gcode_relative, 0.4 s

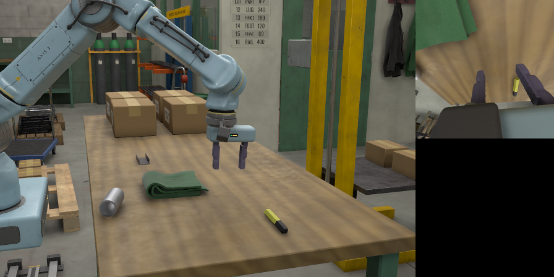R 581 -200 91, -6 0 -100, 100 -3 -6, 50. Base. Camera 285 -1154 369, 27 94 -21, 96 -27 0

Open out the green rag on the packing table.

G91 G1 X-34.8 Y87.3 Z-12.7 A0.4 B1.8 C1.3 S54.4
